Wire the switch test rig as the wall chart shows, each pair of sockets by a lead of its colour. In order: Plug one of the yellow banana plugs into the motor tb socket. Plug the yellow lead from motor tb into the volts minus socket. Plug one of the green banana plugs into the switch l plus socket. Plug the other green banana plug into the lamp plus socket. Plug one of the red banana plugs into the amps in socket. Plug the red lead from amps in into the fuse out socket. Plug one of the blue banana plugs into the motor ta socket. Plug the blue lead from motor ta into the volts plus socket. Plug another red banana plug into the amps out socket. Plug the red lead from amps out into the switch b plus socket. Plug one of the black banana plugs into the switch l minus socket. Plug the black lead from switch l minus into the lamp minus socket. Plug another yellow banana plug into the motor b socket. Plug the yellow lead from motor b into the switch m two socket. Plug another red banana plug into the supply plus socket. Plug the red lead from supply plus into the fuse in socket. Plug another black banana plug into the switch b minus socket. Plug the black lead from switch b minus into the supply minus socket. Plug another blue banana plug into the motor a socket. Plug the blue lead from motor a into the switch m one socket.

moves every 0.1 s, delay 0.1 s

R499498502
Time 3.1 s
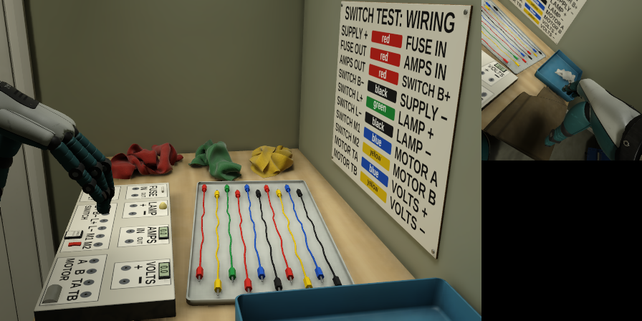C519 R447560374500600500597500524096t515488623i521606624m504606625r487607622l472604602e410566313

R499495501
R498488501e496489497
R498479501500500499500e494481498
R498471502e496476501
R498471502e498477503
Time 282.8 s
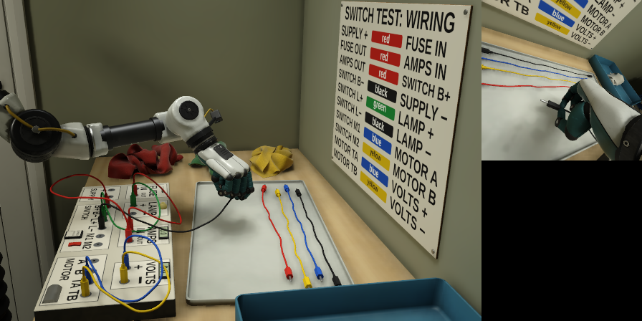C519 R496615507506600502589495455000t517537606i519552608m507545563r490543556l478542551e393575492

R497448480488487497500
R497449481488487497500
R497454484489489497500
R497465488492492498500
R498476492495494498500
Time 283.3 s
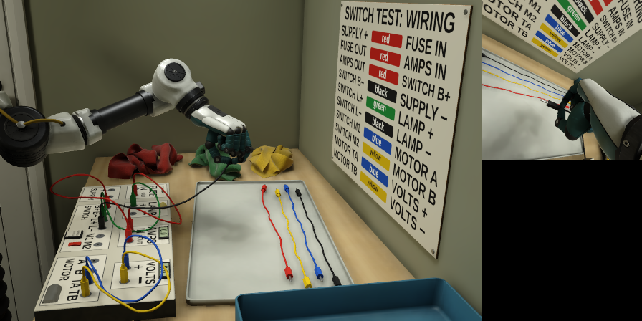C519 R495590496514598484596483477000t517537606i519552608m507545563r490543556l478542551e394570478

R498487496
hold
hold
hold
B497502500
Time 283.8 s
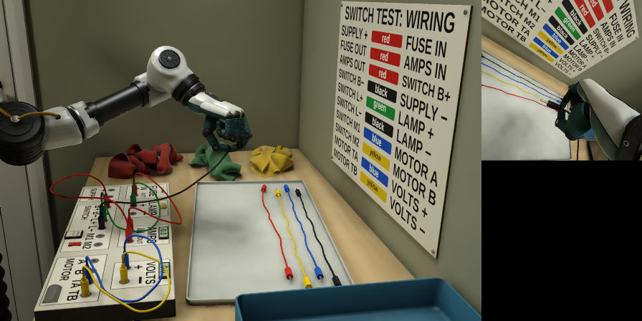C519 R495584494516597480597480483000t517537606i519552608m507545563r490543556l478542551e395568473

B486510500
R497497500500500500500 B473519499
B465525498
B462527498
B467523499
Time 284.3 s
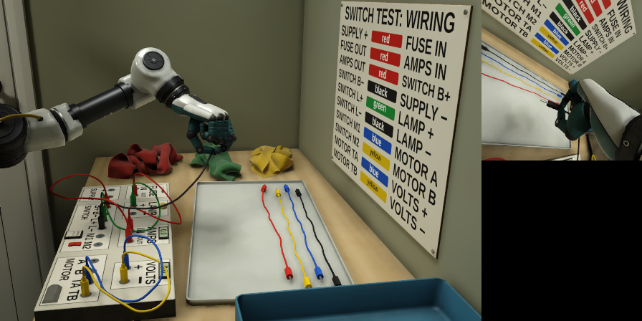C519 R484585492516597480597481483000t517537606i519552608m507545563r490543556l478542551e382567470

B477516500
hold
hold
hold
hold
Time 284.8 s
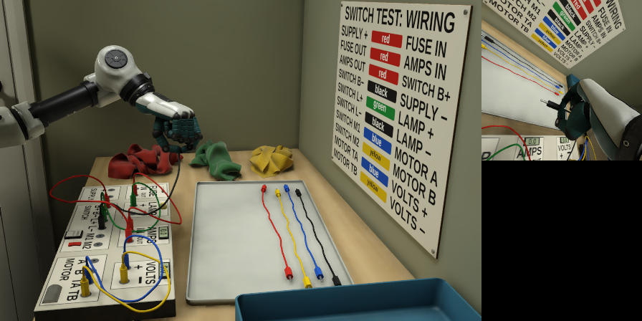C519 R471584489516597480596480482000t517537606i519552608m507545563r490543556l478542551e371568470

hold
hold
hold
hold
hold
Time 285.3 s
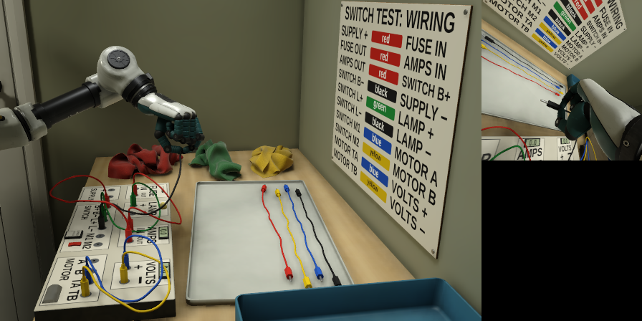C519 R471584490516597480596480482000t517537606i519552607m507545563r490543556l478542551e371568469

hold
hold
R496498501497497499500
R494500502495494499500
R491502503491490499500
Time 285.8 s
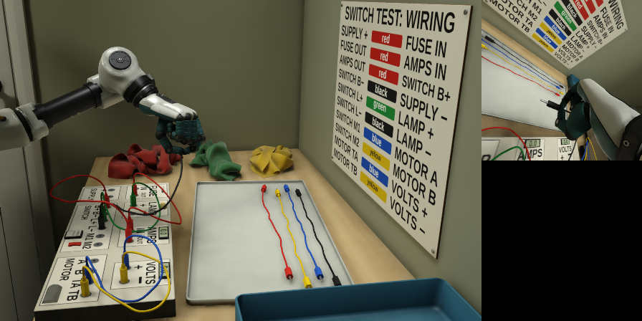C519 R471585490516596479597480484000t517537606i519552607m507545563r490543556l478542551e370568469

R489503503488487499500
R488504504487485499500
R489504504487484498500
R489504504487485498500
R489503504487485498500
